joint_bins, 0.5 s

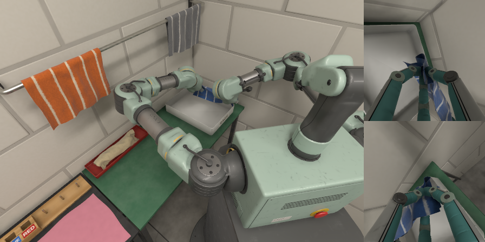R joints 99 4 -104 103 116 -139 7, 541 -47 988, 57 -44 -69, -54 42 -72, 0, tips 0 -6 147, 6 1 146, -9 7 149. L joints 97 38 -103 101 74 -51 -119, 654 106 997, 63 -37 -69, 59 -35 73, 3, tips 0 9 147, 8 -6 146, -7 -7 148. Torso joints 349. Base. Camera -196 307 1625, 69 -9 -72, -15 -99 -3

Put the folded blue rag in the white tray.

118 113 137 84 121 130 109 91 128 128 128 128 128 128 128 128 128 125 119 128 84 173 143 60 80 128 128 128 128 128 128 128 128 128 128 128 128 128
